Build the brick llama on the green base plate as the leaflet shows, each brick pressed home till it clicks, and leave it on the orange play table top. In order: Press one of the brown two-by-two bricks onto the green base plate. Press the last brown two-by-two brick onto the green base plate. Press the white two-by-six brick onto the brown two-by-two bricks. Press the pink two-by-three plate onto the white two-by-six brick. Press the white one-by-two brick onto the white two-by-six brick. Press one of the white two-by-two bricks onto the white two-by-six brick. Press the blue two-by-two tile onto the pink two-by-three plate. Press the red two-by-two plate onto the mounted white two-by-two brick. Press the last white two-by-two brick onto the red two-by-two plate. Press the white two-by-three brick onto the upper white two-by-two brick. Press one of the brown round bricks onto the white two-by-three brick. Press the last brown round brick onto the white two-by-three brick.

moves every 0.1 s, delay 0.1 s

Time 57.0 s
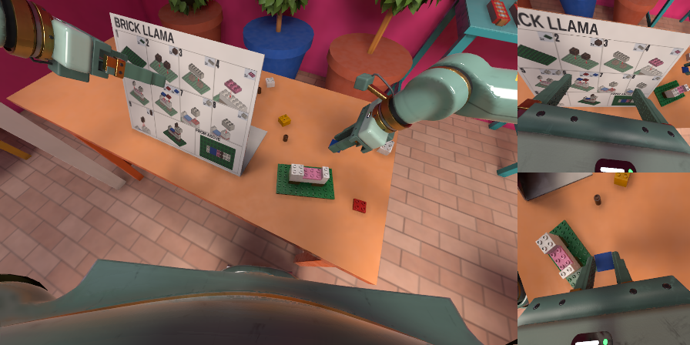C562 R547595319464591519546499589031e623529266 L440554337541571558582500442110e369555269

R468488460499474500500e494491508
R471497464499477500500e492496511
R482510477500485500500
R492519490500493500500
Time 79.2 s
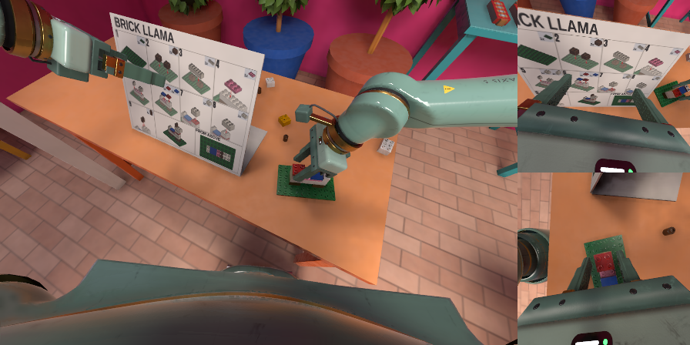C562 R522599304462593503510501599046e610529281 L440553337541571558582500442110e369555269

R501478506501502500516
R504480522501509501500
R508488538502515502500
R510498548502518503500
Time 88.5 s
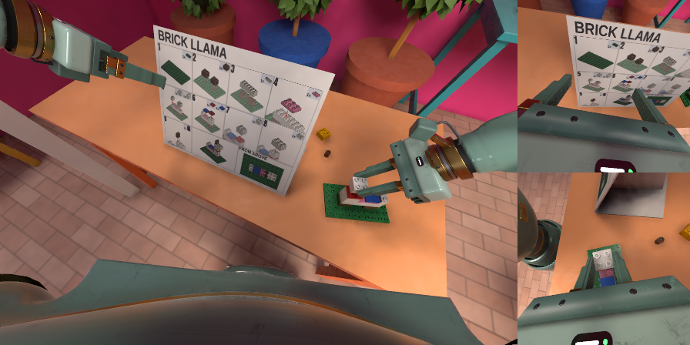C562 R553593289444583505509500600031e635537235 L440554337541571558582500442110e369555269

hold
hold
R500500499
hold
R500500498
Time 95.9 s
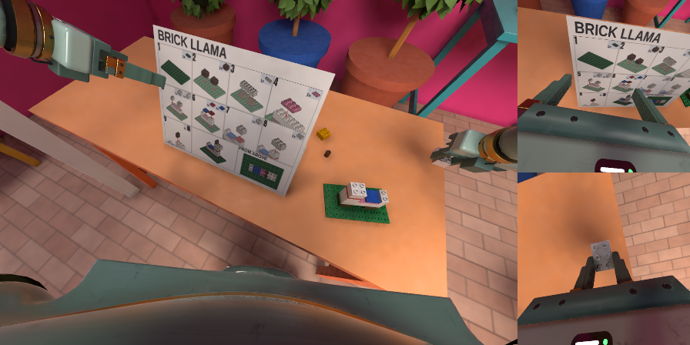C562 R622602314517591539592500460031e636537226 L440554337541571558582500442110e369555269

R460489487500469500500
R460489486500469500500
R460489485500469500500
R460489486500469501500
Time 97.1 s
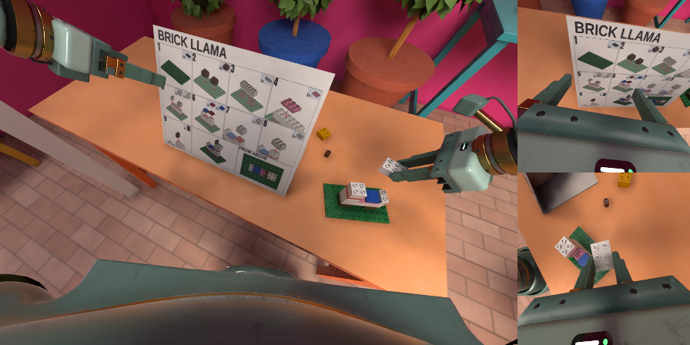C562 R572588296466591525559500581031e636536225 L440554337541571558582500442110e369555269

R462490484500469500500e497490531
R464493482500472500500
R475506486500480501500
R488516493500490501500
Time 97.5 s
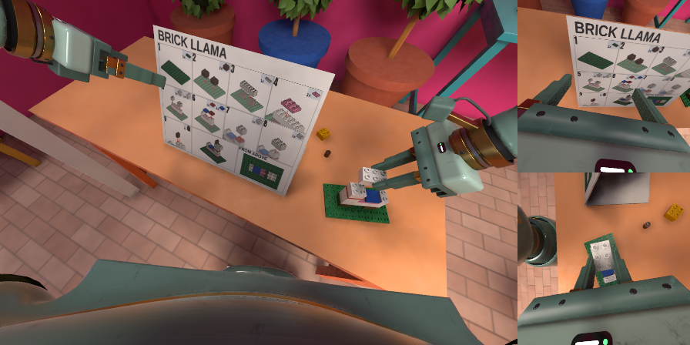C562 R557584289459591508518500598031e634533238 L440554337541571558582500442110e369555269

R496513497
R499505499500499500500
hold
hold
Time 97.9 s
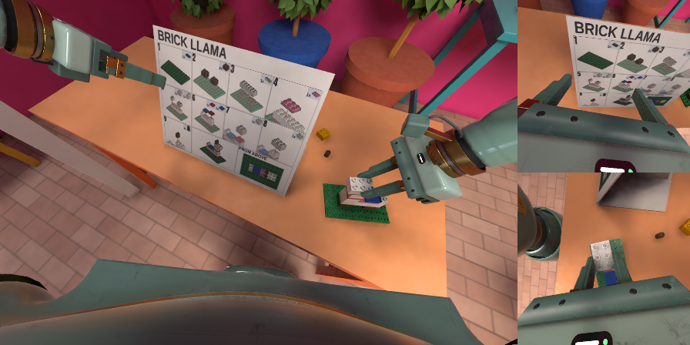C562 R553588287458591504509500600031e634534241 L440554337541571558582500442110e369555269

hold
R500500501499501500500
R501502502499502499500
R501503502
R500504500
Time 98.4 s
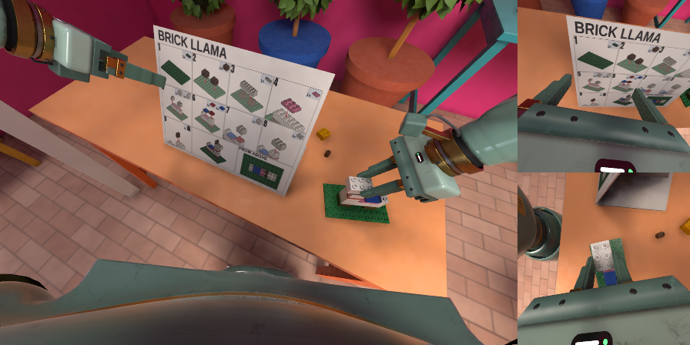C562 R554589288458591503510501599031e634534242 L440554337541571558582500442110e369555269

R500504499
R500505500
R500507500
R500510500
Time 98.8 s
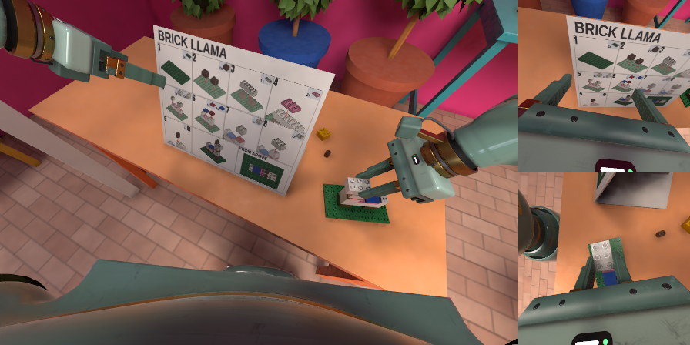C562 R554591288458591503510501599031e634534242 L440554337541571558582500442110e369555269

R500509500
hold
hold
R500504500
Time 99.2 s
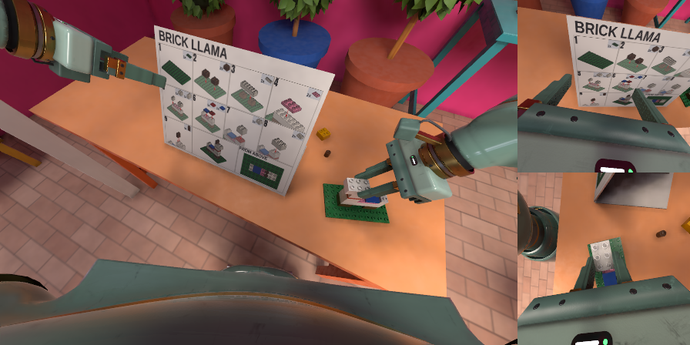C562 R554592289458591504510500599031e634534242 L440554337541571558582500442110e369555269

R500501500499501500515
hold
R500500499
hold
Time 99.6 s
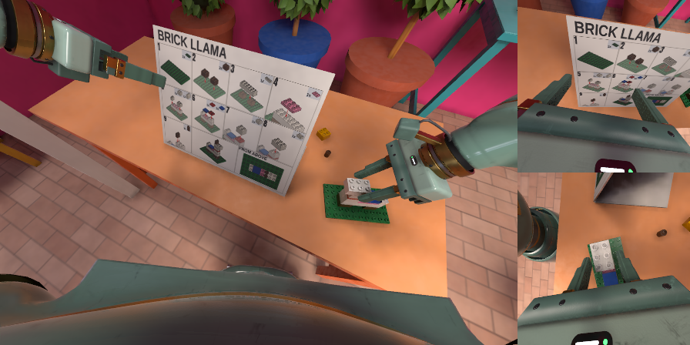C562 R554592288458591503511501599046e633534242 L440554337541571558582500442110e369555269

R500497500
R500487500
R500474500
R499460499
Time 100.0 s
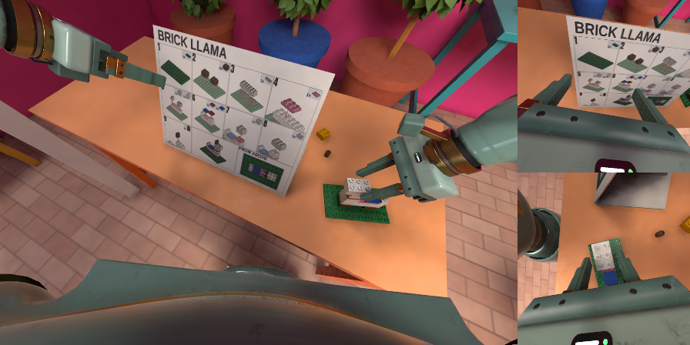C562 R554588288458591503511501599046e634534242 L440554337541571558582500442110e369555269

R499454502500501500500
R496457514500505500500e495481513
R492467528500511500500
R489488541500515501500
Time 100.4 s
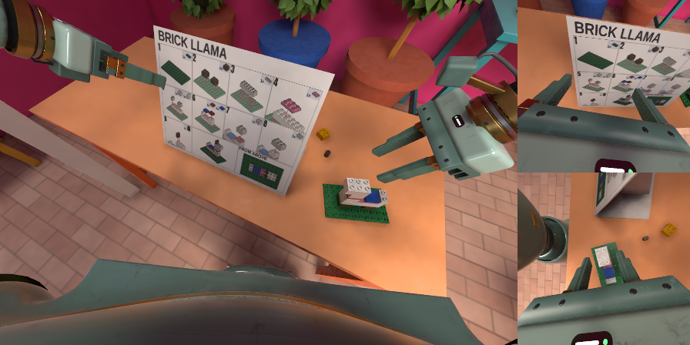C562 R553570293459591506517501599046e633528244 L440554337541571558582500442110e369556269

R488508547501518501500
R488518549501519501500
R488520548501519501500
R488521548501519501500
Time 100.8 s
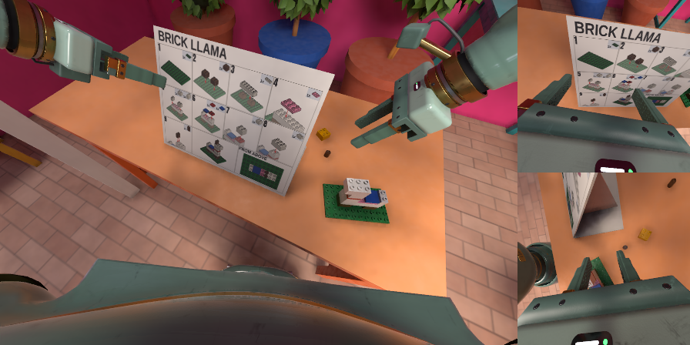C562 R548574313461591517542501591046e627526257 L440554337541571558582500442110e369555269

R489521548502519501500e481503531
R489522548502519501500
R489521548502519501500
R489521548502519501500
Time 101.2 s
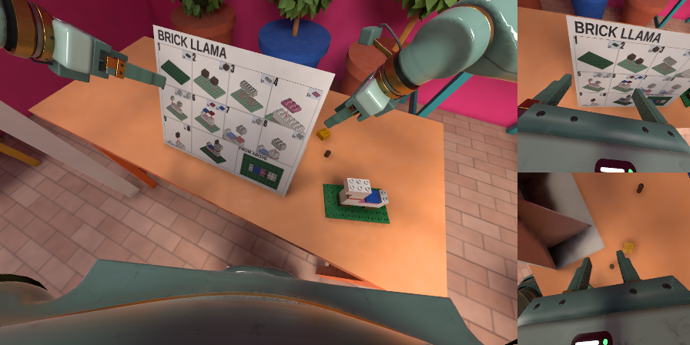C562 R542584335468590529567500574046e617528274 L440554337541571558582500442110e369555269

R489521548502519501500
R490522548501520500500
R490521547501519500500
R490521547502519501500
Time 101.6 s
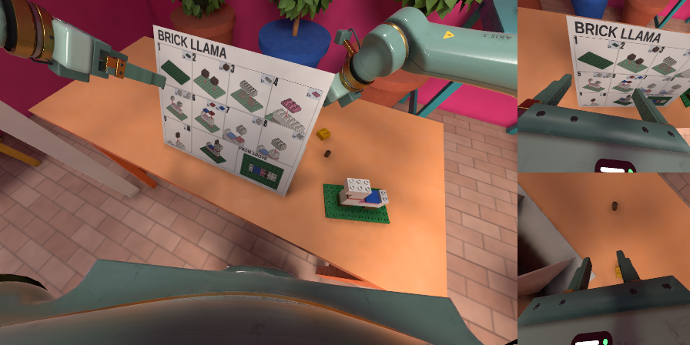C562 R538592354476590537583500555046e607532284 L440554337541571558582500442110e369555269

R490521547502519501500
R490522547502519500500
R490520544502518500500
R492517536501515500500
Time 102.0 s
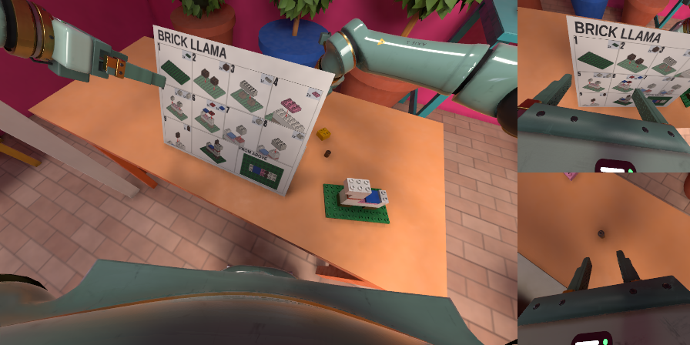C562 R534601374486589543595500531046e591538294 L440554337541571558582500442110e369555269

R495512526501511500500
R498507514501506500500
R499502505
hold
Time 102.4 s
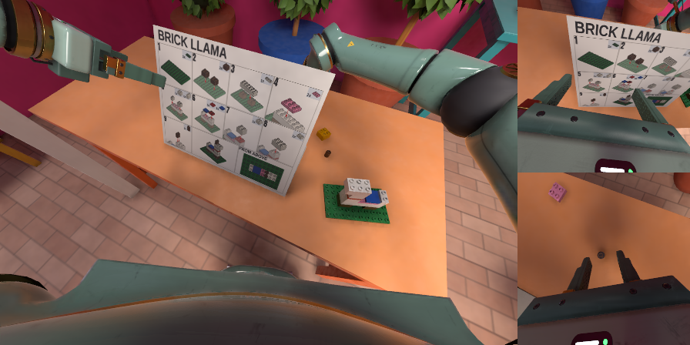C562 R532605383492589545598500518046e577543299 L440554337541571558582500442110e369555269

R500500500501500500500
hold
R500501499
R497507501
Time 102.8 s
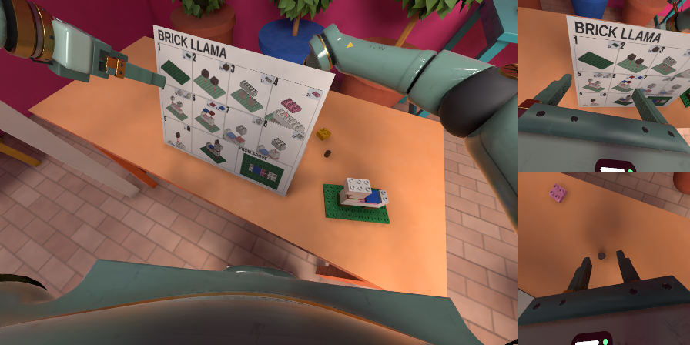C562 R531605383491588546598500518046e576543299 L440554337541571558582500442110e369555269

R494514503
R495518504
R497517504
R499511503
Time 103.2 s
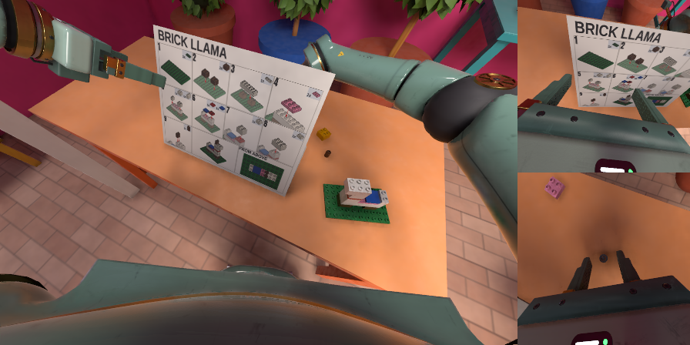C562 R530611385491588546598500518046e573546300 L440554337541571558582500442110e369555269

R499504501
hold
hold
R501500500
R501500500500500500460
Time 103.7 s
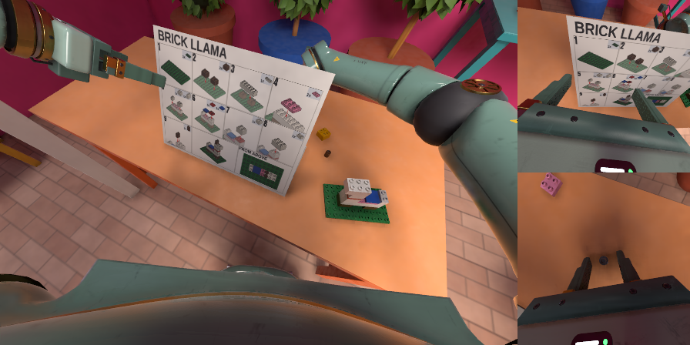C562 R529613385491588546598500518046e571548300 L440554337541571558582500442110e369555269

R500499499500500500460
R500499499500500500462
hold
hold
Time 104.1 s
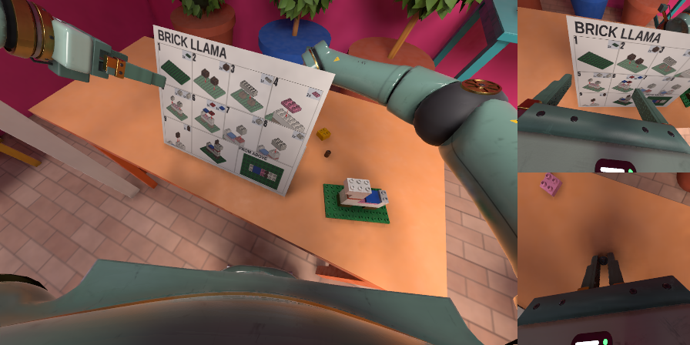C562 R529614385492588546598500518015e571548300 L440554337541571558582500442110e369555269

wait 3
R500485499
R503471498
R517464495500502500500
R530465490500503500500
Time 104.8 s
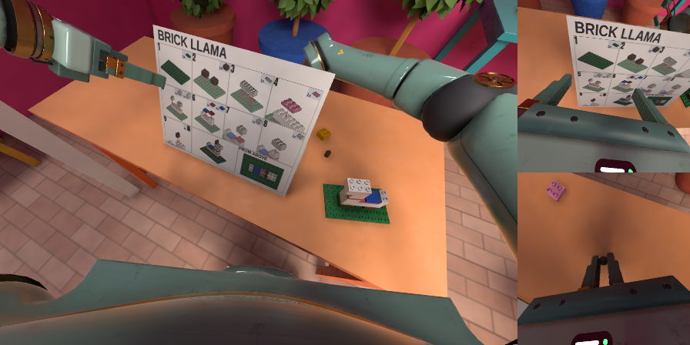C562 R530608385492588546598500518015e573545300 L440554337541571558582500442110e369555269

R536468480500504500500
R535472469499505500500
R530475461499506500500
R526476457499506500500
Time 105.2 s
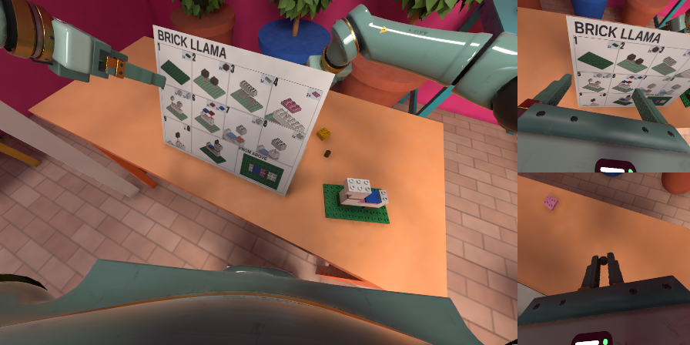C562 R545593375495588547599500510015e596534292 L440554337541571558582500442110e369555269

R522478454499506500500
R521478452499506500500e533480473
R520479452499506500500
R519478452499506499500
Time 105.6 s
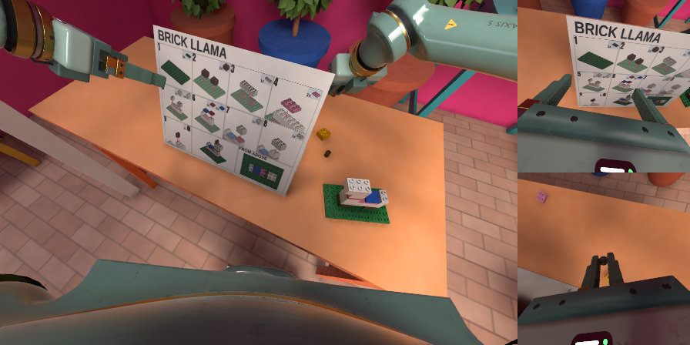C562 R555583356499588548600501502015e611526280 L440554337541571558582500442110e369555269

R516480451498506499500
R511482450498505500500
R499487449499505500500
R489494453
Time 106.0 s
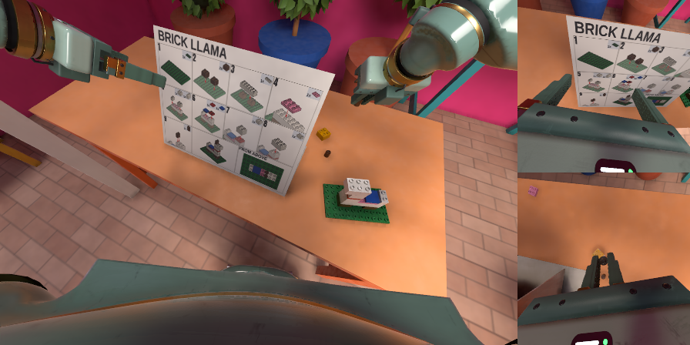C562 R560576338502588548600501494015e619523271 L440554337541571558582500442110e369555269

R488506467499502499500
R491515482
R495513493
hold
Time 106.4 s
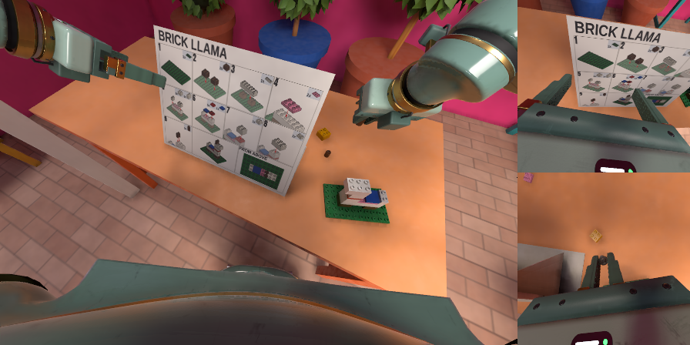C562 R556577324505588547600500491015e620522269 L440554337541571558582500442110e369555269

R500500499
hold
hold
hold
B496500500
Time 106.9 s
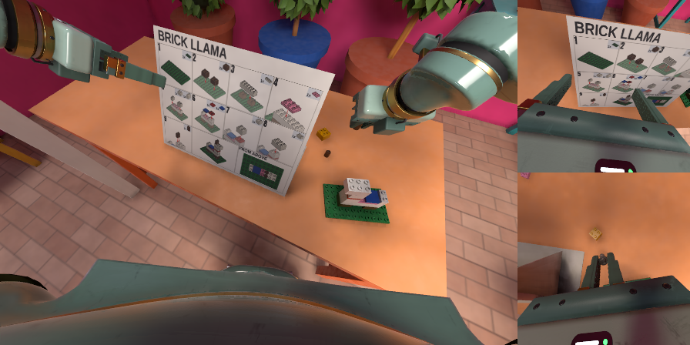C562 R556579323504588547600500491015e620523269 L440554337541571558582500442110e369555269

B485499500
B470496500
B457494500
B449493500
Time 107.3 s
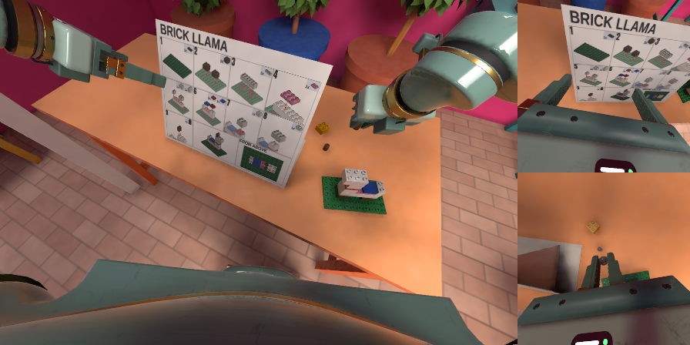C562 R556579323505588546600500491015e620523271 L440554337541571557582500442110e369555271

B446493499
B448493499
B456494500
B469496500
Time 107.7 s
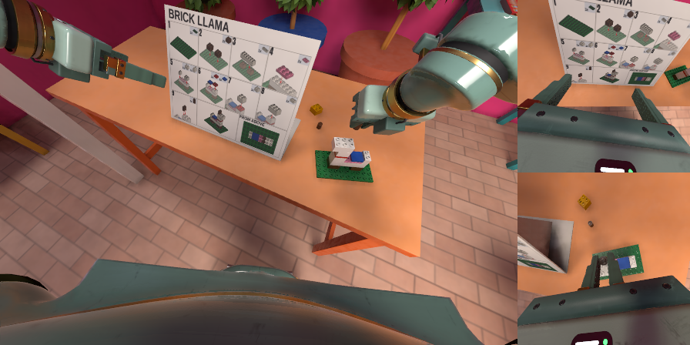C562 R556578323504588547600500491015e620523272 L440554337541571558582500442110e369555272

B484498500
hold
hold
hold
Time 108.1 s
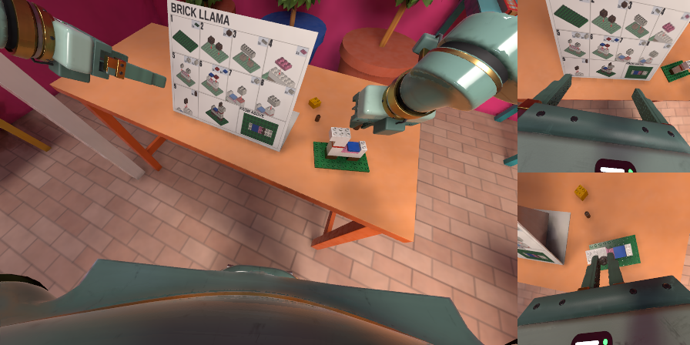C562 R556579323504588547600500491015e620523269 L440554337541571558582500442110e369555269

hold
R498504500
R496509501
R497511501
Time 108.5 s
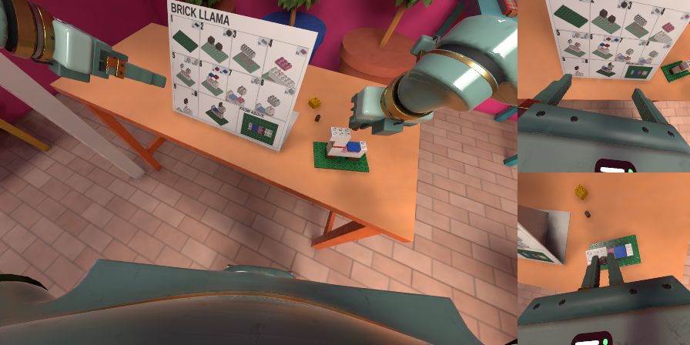C562 R555580323505588547600500491015e619524270 L440554337541571558582500442110e369555269

R499510500
R500506499
R500502499
hold
